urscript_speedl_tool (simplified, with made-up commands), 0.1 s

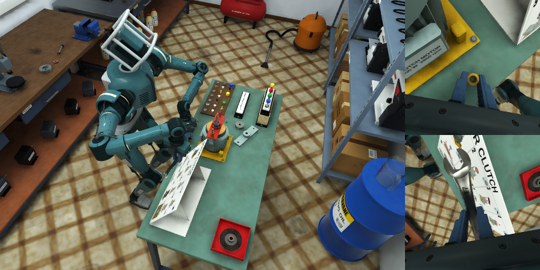R -68 1050 762, 0 100 0, 86 0 -50, 17. L -24 1345 1126, 18 87 -46, -93 0 -37, 19. Base. Camera 2150, 3 76 65, 100 -4 0

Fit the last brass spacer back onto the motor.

right: speedl(in_tool([0.000, 0.000, 0.000, 0.00, 0.00, 0.00]), a=5)
right: rq_move(255)
left: speedl(in_tool([0.085, -0.063, -0.231, 0.17, 0.01, -0.31]), a=5)
left: rq_move(255)
set_base([0.000, 0.000, 0.00])
